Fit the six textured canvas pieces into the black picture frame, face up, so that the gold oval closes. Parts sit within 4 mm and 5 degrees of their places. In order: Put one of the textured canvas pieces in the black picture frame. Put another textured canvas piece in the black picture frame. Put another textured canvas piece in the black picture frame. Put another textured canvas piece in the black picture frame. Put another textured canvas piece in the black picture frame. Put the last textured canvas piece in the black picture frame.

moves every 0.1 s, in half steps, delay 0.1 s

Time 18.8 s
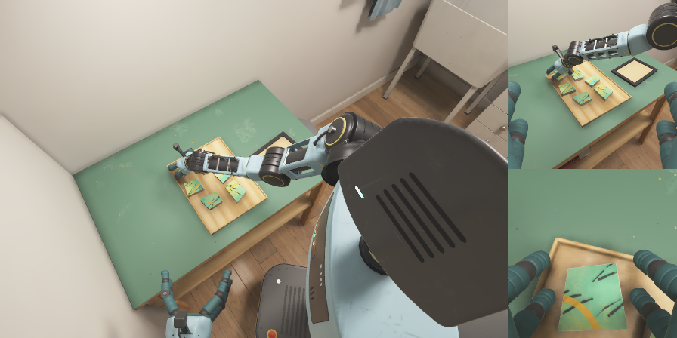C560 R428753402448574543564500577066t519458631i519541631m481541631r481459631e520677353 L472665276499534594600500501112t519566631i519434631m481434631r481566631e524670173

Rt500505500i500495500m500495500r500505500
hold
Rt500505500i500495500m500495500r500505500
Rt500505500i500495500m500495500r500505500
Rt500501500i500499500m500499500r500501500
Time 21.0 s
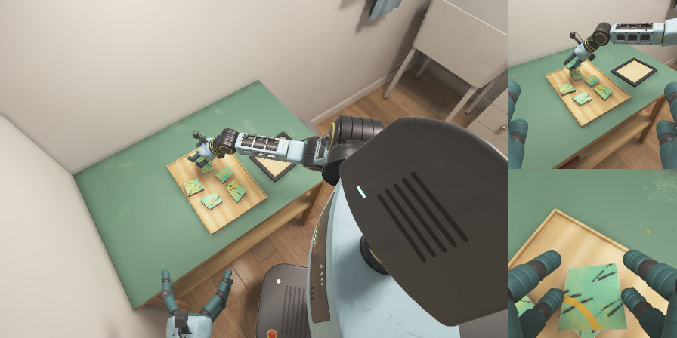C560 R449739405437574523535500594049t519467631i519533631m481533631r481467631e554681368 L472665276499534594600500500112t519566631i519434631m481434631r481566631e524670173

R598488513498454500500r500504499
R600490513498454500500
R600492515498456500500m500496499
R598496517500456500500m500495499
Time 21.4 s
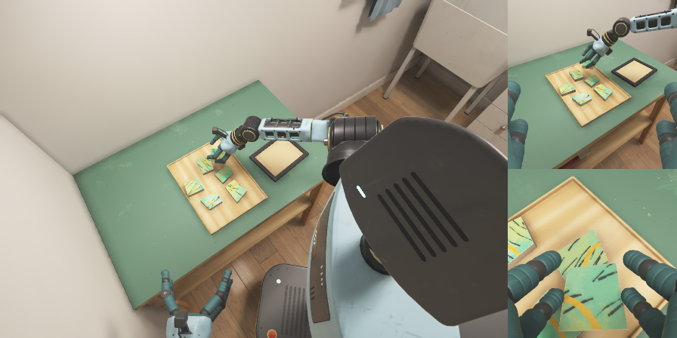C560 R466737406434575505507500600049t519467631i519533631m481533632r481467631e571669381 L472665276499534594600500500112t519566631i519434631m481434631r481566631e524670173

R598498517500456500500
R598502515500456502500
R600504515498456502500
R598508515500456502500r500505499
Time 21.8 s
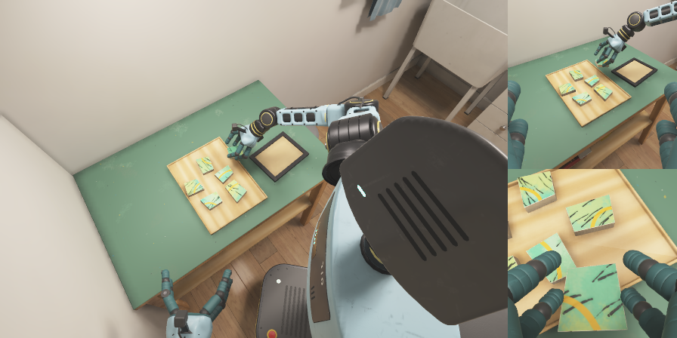C560 R483737408435575487481500598049t519467631i519533631m481533631r481467631e580660385 L472665276499534594600500501112t519566631i519434631m481434631r481566631e524670173

R598512515500456500500m500495499
R596516514500458500500
R590518513498462500500r500505500
R571518510500470500500
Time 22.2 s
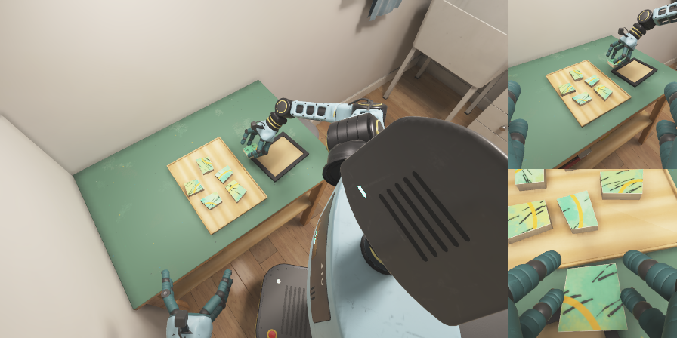C560 R500739410440574470455500590049t519467631i519533631m481533631r481467631e583661383 L472665276499534594600500501112t519566631i519434631m481434631r481566631e524670173

R550518509500478500500
R529512505r500506500
hold
Rr500506499
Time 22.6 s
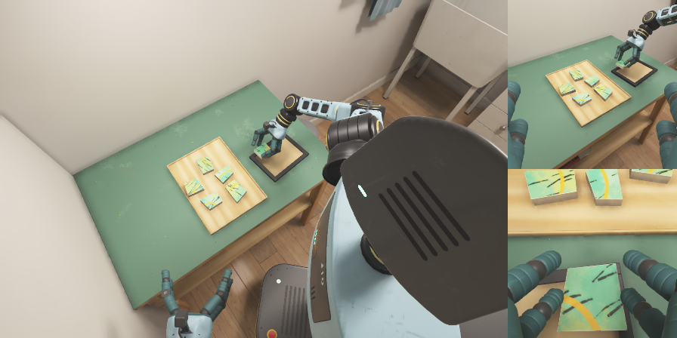C560 R510742412445574461442500582049t519467631i519533631m481533631r481467631e582661383 L472665276499534594600500501112t519566631i519434631m481434631r481566631e524670173

Rr500506499
Rm500494499
R502500500r500506499
R502510500
R502520500502498500500
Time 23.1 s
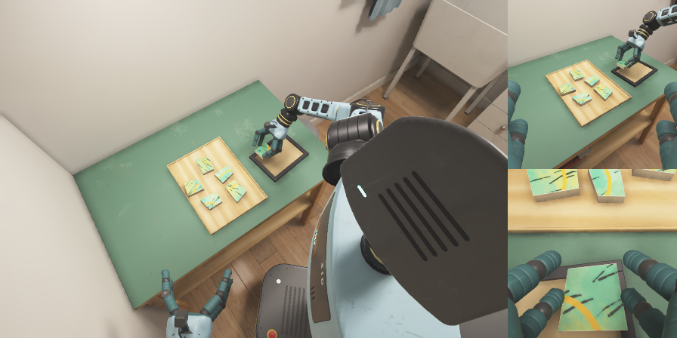C560 R511742412445574461442500582049t519467631i519533631m481533631r481467631e582661383 L472665276499534594600500501112t519566631i519434631m481434631r481566631e524670173

R500532498
R502536498
R504532497500500500500
R504526497
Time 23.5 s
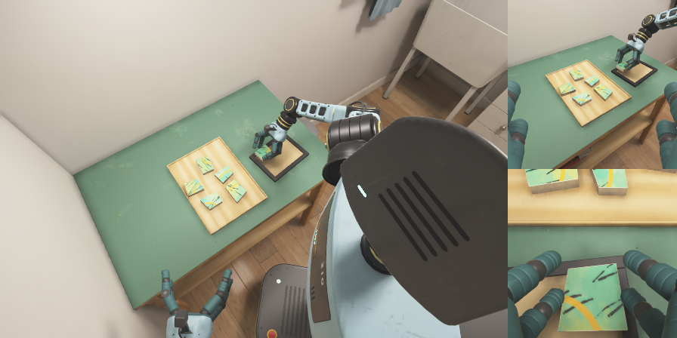C560 R511747412445574461441500581049t519467631i519533631m481533631r481467631e578664382 L472665276499534594600500501112t519566631i519434631m481434631r481566631e524670173

R504518497m500493500r500507499
R502512500
R500508500
R496508501
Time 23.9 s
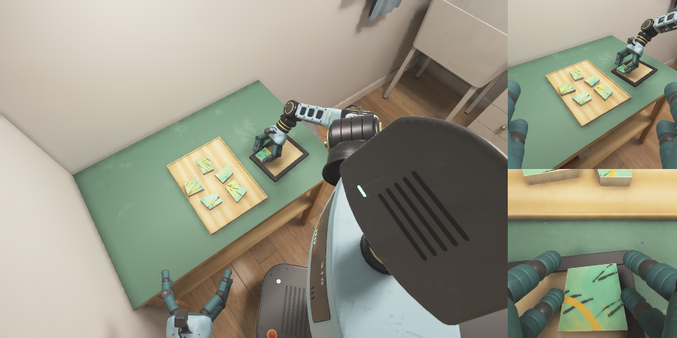C560 R511751412445574460441500581049t519467631i519533631m481533631r481467631e575666382 L472665276499534594600500501112t519566631i519434631m481434631r481566631e524670173

Rm500493499
hold
hold
Rt500494500i500506500m500499499r500501499
Rt500492500i500508500m500503499r500497499
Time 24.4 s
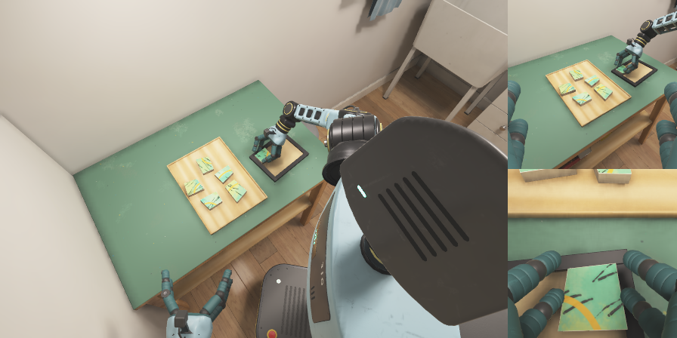C560 R510752412445574461442500581049t519467631i519533631m481533631r481467631e574667382 L472665276499534594600500501112t519566631i519434631m481434631r481566631e524670173

Rm500504499r500495499
Rm500505500r500495500
Rm500505500r500495500
Rm500504500
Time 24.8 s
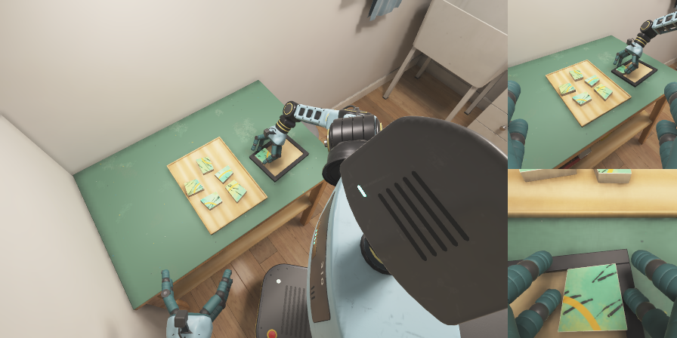C560 R510752412445574461442500581064t519460631i519540631m481536631r481463630e574667382 L472665276499534594600500501112t519566631i519434631m481434631r481566631e524670173

R502498498m500503500
R502490498
R502482498
R502474498r500499501
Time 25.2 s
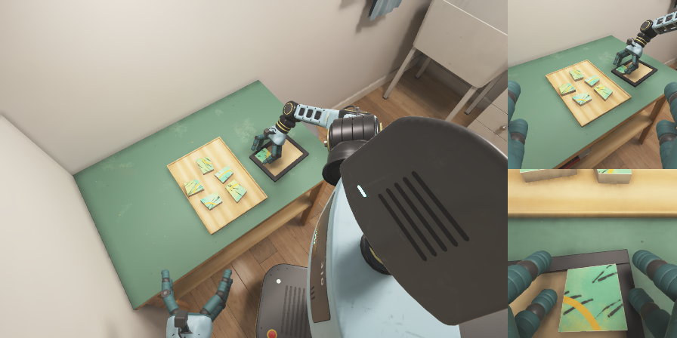C560 R510752412445574461442500581064t519460631i519540631m481540631r481460631e574667382 L472665276499534594600500501112t519566631i519434631m481434631r481566631e524670173

R499470496e524480508
R487466484498500502500
R470466467499500504500
R448466446497500507500
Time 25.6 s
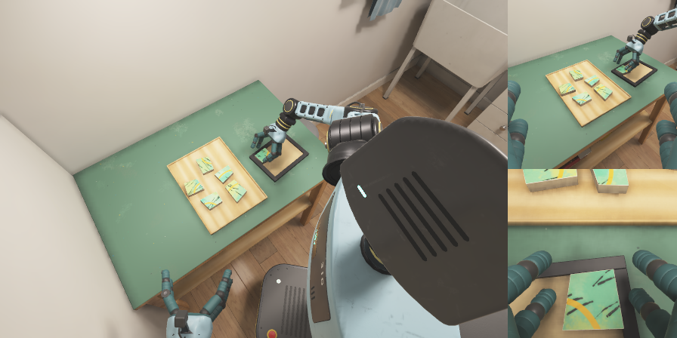C560 R510747411445574461442500581064t519460631i519540631m481540631r481459631e578664383 L472665276499534594600500501112t519566631i519434631m481434631r481566631e524670173

R431468429495502507500
R421472418493502507500
R416476413493502507500
R416484413494502509500
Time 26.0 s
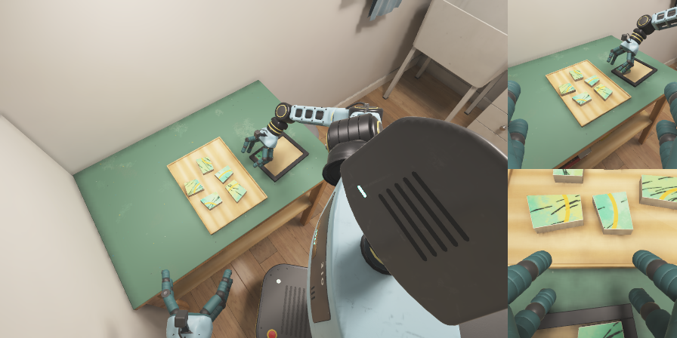C560 R499742401443571460442500582064t519460631i519540631m481540631r481459631e581663381 L472665276499534594600500501112t519566631i519434631m481434631r481566631e524670173

R416490413494502509500
R416496413494502509500e470524489
R416502413494500509500
R416510413495500509500
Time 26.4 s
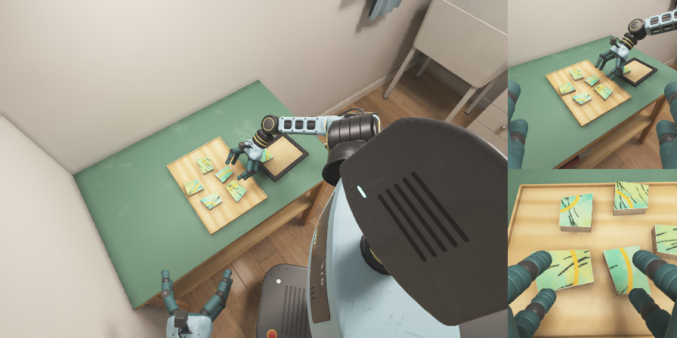C560 R484740386439567458443500582064t519460631i519540631m481540631r481459631e578667379 L472665276499534594600500501112t519566631i519434631m481434631r481566631e524670173

R416516415495502509500
R419522419495502507500
R426526424495502507500
R443528439
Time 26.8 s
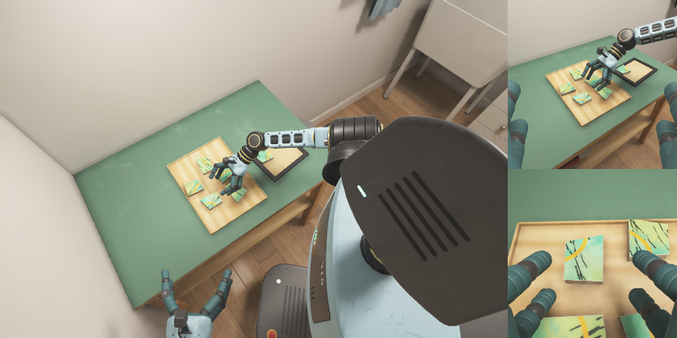C560 R469742371436563456444500583064t519460631i519540631m481540631r481459631e570673375 L472665276499534594600500501112t519566631i519434631m481434631r481566631e524670173

R460524456497500505500
R477514476
hold
hold
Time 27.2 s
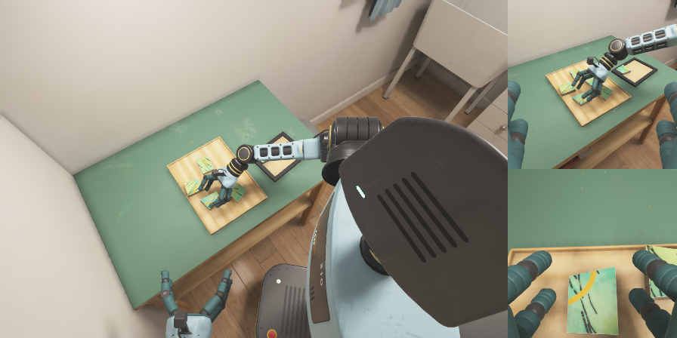C560 R460747362434560455444501583064t519460631i519540631m481541631r481459631e563678371 L472665276499534594600500501112t519566631i519434631m481434631r481566631e524670173

R502500500
hold
hold
R502508500502502500500
R502516500
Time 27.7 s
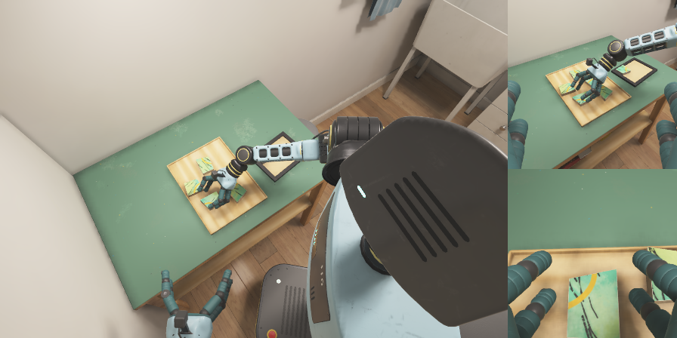C560 R460747362434560455444501583064t519460631i519540631m481541631r481459631e562678370 L472665276499534594600500501112t519566631i519434631m481434631r481566631e524670173

R502524502
R502526502
R502520500
R502512500
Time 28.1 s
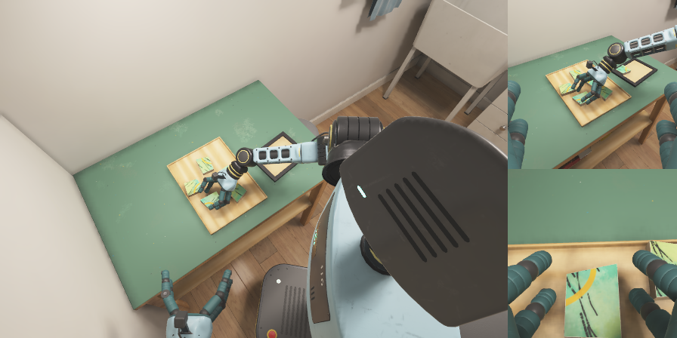C560 R460751362434560456445500583064t519460631i519540631m481541631r481459631e561679369 L472665276499534594600500501112t519566631i519434631m481434631r481566631e524670173

R502506500
hold
hold
hold
